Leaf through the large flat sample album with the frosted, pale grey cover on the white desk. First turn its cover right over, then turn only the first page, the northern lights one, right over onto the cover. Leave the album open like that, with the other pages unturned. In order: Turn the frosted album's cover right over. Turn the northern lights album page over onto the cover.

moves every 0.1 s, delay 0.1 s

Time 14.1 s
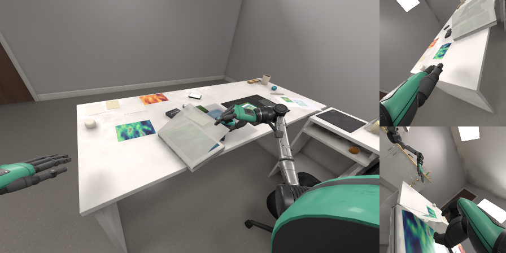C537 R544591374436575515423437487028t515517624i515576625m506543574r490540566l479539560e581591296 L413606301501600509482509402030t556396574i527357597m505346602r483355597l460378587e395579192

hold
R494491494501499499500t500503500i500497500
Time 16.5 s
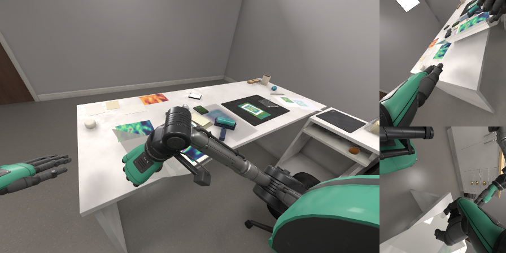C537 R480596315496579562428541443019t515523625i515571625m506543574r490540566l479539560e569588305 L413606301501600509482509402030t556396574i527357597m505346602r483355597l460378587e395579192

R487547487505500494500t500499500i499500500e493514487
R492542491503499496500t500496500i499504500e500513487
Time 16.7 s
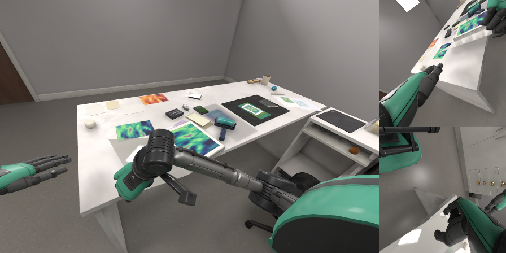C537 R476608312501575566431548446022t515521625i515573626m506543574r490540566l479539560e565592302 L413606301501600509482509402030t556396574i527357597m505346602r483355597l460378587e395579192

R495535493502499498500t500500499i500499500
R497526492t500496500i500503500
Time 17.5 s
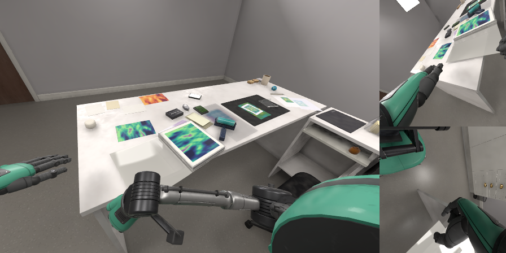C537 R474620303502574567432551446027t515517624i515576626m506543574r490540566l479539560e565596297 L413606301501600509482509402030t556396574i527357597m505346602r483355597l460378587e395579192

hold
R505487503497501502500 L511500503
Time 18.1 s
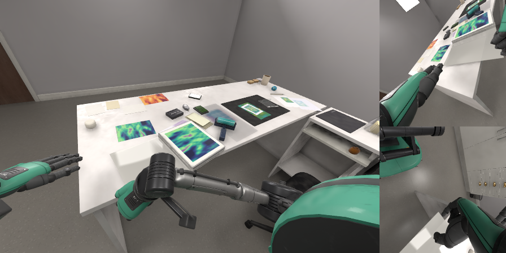C537 R480613308499578562429543445027t515517624i515576626m506543574r490540566l479539560e570594299 L422607304501600509483509402030t556396574i527357597m505346602r483355597l460378586e397582196

R536496539495502507500 L531504510l499498497
R539497538495502508500e554468489 L532506511500499499500l499498497
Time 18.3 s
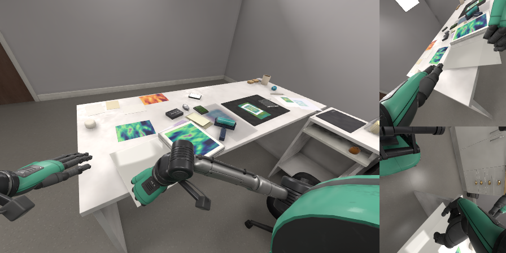C537 R487612316495580559426537444027t515517624i515576626m506543574r490540566l479539560e581589298 L428608306501600509483509402030t556396574i527357597m505346602r483355597l461379588e399584199

R540498536495502510500e554462484 L533507511
R542499535495502511500e551456481 L533508511
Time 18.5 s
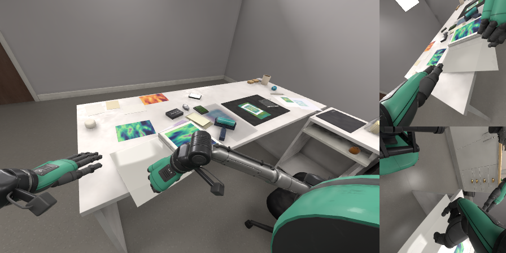C537 R495611323491582556423530443028t515517624i515576626m506543574r490540566l479539560e592582297 L434609308502600508484509402030t556396574i527357597m505346602r483355597l460379587e401586203

R542498534495502512500e543459478 L533508511
R542498533495503513500e531479470 L535510512
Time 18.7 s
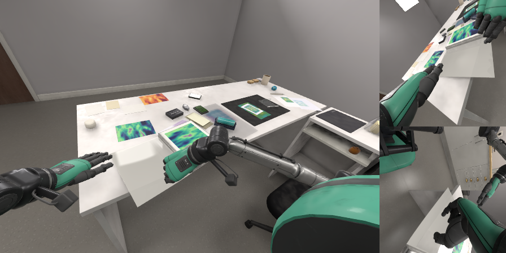C537 R505611332483583553420519444028t515517624i515576626m506543574r490540566l479539560e607569290 L443611311502600508484509402030t556396574i527357597m505346602r483355597l460379588e405590209

R542498534495503514500e519505463 L537512513500499500500
R545499534496504515500 L538513514
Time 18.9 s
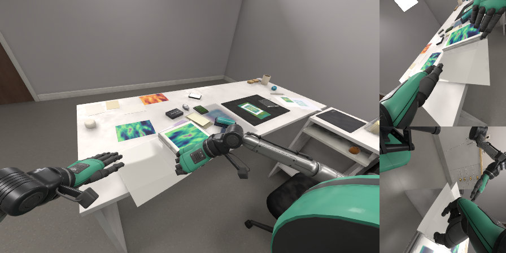C537 R513610339476583550417509445028t515517624i515576626m506543574r490540566l479539560e611569283 L450614314502600508484509402030t556396574i527357597m505346602r483355597l460379588e409592213

R546501534496504515500 L540515514
R546501533496504514500 L541515514
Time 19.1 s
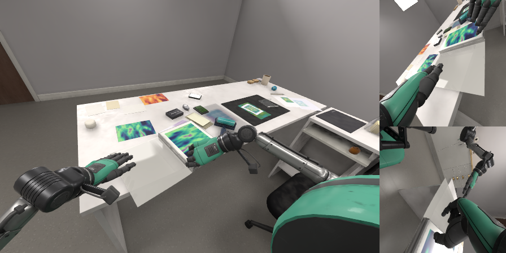C537 R522610346468581549415498447028t515517624i515576626m506543574r490540566l479539560e611575276 L458617317502600508485508402030t556396574i527357597m505346602r483355597l460379588e414595218

R544501534496504514500 L542516514
R543502533497504514500 L541516514
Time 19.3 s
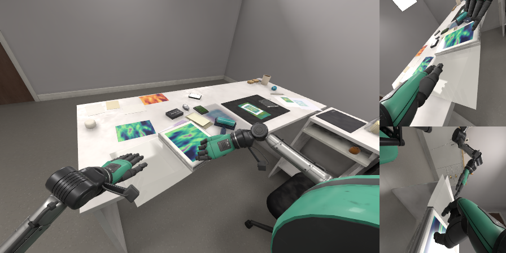C537 R531610353461579548414488450028t515517624i515576626m506543574r490540566l479539560e610578273 L467620319502600508485508402030t556396574i527357597m505346602r483355597l460379588e419597222

R542503533498504514500 L539516513
R541504532499504513500e491509507 L532517511
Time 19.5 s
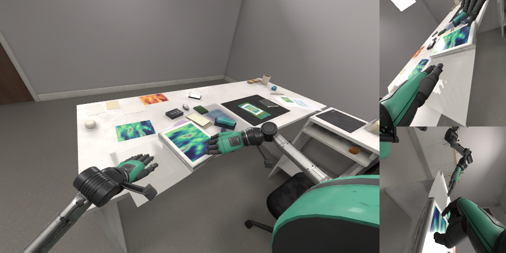C537 R537610358456576548415481452028t515517624i515576626m506543574r490540566l479539560e609580273 L473622322502600508485508402030t556396574i527357597m505346602r483355597l460379587e422597224

R538505530500504512500e491506512 L525518508
R530508530500503510500e489504517 L515518506
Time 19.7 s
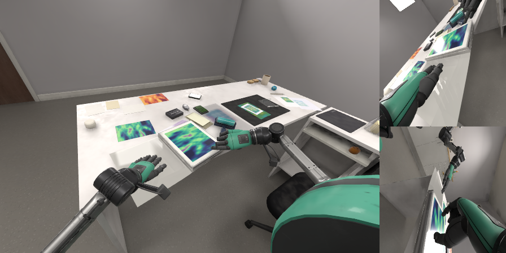C537 R546611364451572549415473454028t515517624i515576626m506543574r490540566l479539560e607582274 L479626324502600508485508402030t556396574i527357597m505346602r483355597l460379587e427599227

R520511529501503509500e486504522 L507518503
R507514526 L502518502
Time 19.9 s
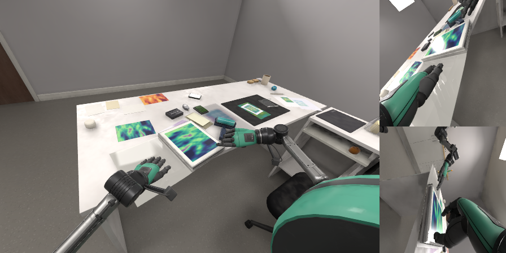C537 R552613372445567550417465456028t515517624i515576626m506543574r490540566l479539560e603584280 L482631325502600508485508402030t556396574i527357597m505346602r483355597l460379587e430600228

R497515520 L500517501
R494511512 L500511500
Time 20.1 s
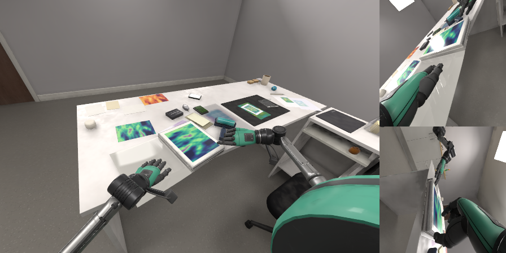C537 R552616376445566551417464457028t515517624i515576626m506543574r490540566l479539560e601584282 L483633325502600509485509402031t556396574i527357597m505345600r483355597l460379587e431600227

hold
R499501501 Lm500504504
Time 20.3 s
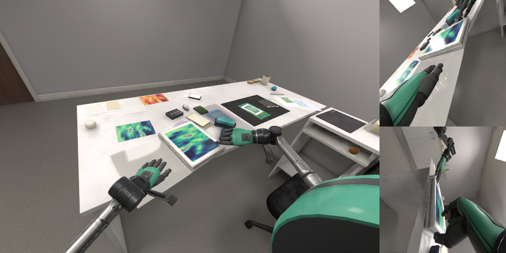C537 R551617378445566551417465456028t515517624i515576626m506543574r490540566l479539560e599584286 L483635326502599510485510402032t556396574i527356596m504343598r483354596l460379587e431601227

Lm500505505r500502502
hold
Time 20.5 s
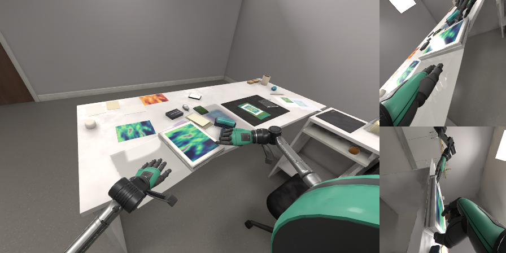C537 R551618378445566551417465457028t515517624i515576626m506543574r490540566l479539560e599584286 L483635326502599511485511402032t556396574i527356596m504343598r482354596l460379587e431601227

R496502500499500501500 Li500501502m500504505r500503503
R491504501 Lm500503504
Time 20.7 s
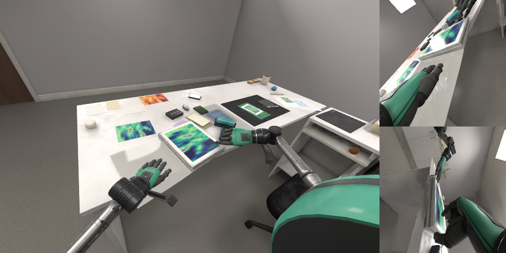C537 R551618378445566551417464457028t515517624i515576626m506543574r490540566l479539560e599585286 L483635326502599511485511402032t556396574i527356596m504344598r482354596l460378587e431601226

R490504500 Li500501501m500504505
R493501498500501500500 Li500503503m500505506r500503503
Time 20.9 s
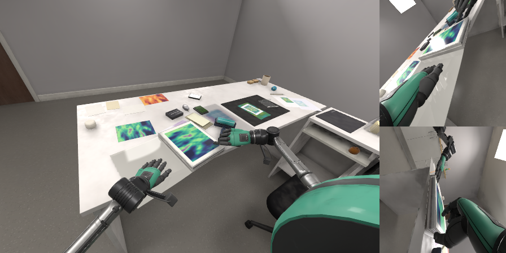C537 R548619378445566550417464457028t515517624i515576626m506543574r490540566l479539560e598585286 L483635326502599511485511402032t556396574i527356596m504344598r482354596l460378587e431601226

R496500496 Li500505505m500506507r500503504
R496499496t501502500 Li500501500r500503504
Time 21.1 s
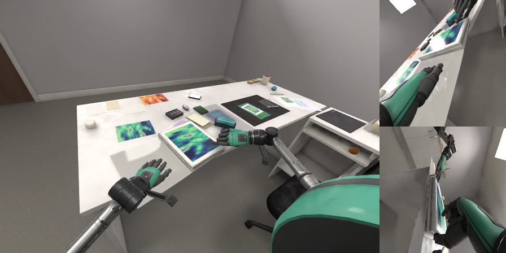C537 R548619378445566551417464458030t514515624i515576626m506543574r490540566l479539560e598586285 L483634326502599511485511402030t556396574i526358598m504345599r482355597l460378587e431601226

R497498498 Li501500499m500506507
R497495499t502505500 Li501499498m500506507
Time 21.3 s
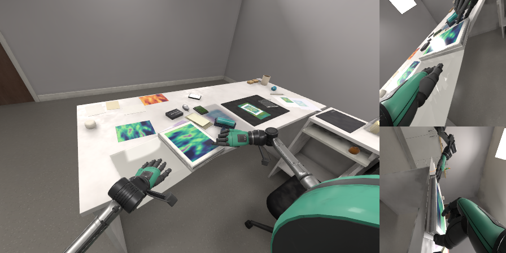C537 R547619377445566551417464458031t513514625i515576626m506543574r490540566l479539560e598586285 L483634326502599511485512402030t556396574i526358599m504345600r482356598l460378587e431601226

R498490499498499502500 Li501499498r501501502l500498497
R498483499496499505500t502507500 Li501499497m501506507
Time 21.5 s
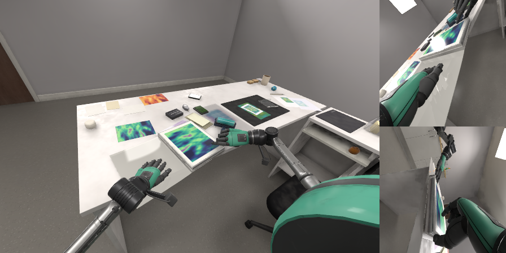C537 R547618377445566551417464458032t514513625i515576626m506543574r490540566l479539560e598586284 L483634326502599512485512402030t556396574i526358599m504346600r482356598l460378587e431601226

R498476499492499507500t503508499 Li501499497m501507507r501501501
R497469499489499508500t503509499 Li501499496m501507508r501505505
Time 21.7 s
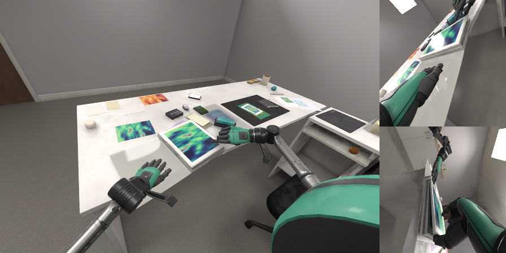C537 R547614377442566548419459459032t514513625i515576626m506543574r490540566l479539560e599585285 L483634326502599512485512402030t556396574i526358599m504346601r482355598l461378587e431601226

R495464498487498508500t503510499e504489509 Li501498495r501505505
R492460497485498508500t503510499e505487510 Lr500500499
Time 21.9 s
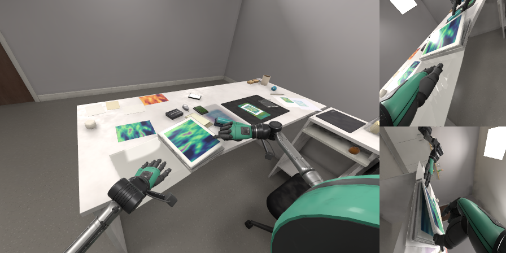C537 R546607376439566543421452462030t514515624i515576626m506543574r490540566l479539560e599584286 L482634326502599512485512402029t556396574i527357598m503346602r482357600l461378587e431601226

R488458494485497507500 Li500500501m502506507r500499498
R485459491485496507500 Li500500502m502506506r501499497
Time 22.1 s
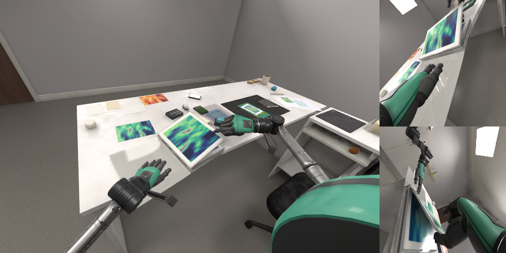C537 R545599375435567535424444466025t516520624i515576626m506543574r490540566l479539560e600581288 L482634326502599512485512402030t556396574i527356594m503347602r482357600l461378587e431601226

R483461488487496506500t499498501 Lr501499497
R481465486489496503500t498495501 Lr500499497
